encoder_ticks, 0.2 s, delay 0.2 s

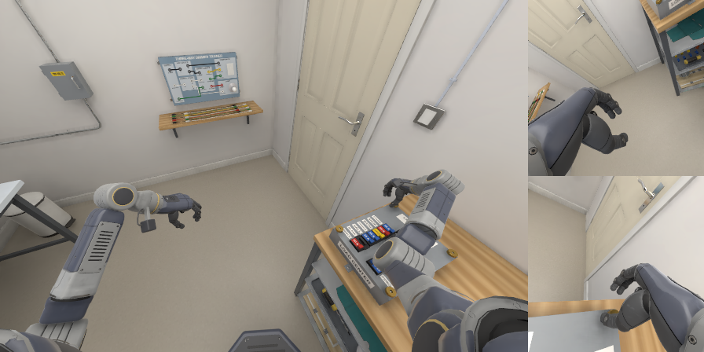R joints 37 53 14 47 12 -69 -40, 575 -569 85, 0 0 -100, 98 -18 0, 43, tips 18 14 125, 23 71 125, 6 72 125, -10 40 66, -21 39 59. L joints 65 44 -62 98 66 -86 -36, 470 240 138, 0 0 -100, -62 78 0, 35, tips 15 -22 125, 24 -72 125, 6 -72 125, -10 -41 66, -21 -39 59. Torso joints 655. Base. Head -3 43. Camera 116 -4 672, 73 -4 -68, -5 -100 0
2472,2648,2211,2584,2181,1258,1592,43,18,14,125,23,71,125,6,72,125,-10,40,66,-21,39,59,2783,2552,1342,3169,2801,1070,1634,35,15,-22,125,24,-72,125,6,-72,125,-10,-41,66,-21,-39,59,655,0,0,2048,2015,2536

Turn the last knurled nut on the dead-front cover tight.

2491,2693,2210,2499,2182,1293,1574,32,15,25,124,23,71,125,6,72,125,-10,40,66,-21,39,59,2782,2552,1342,3171,2800,1070,1636,35,15,-21,125,24,-72,125,6,-72,126,-10,-41,65,-21,-39,59,655,0,0,2049,2015,2536
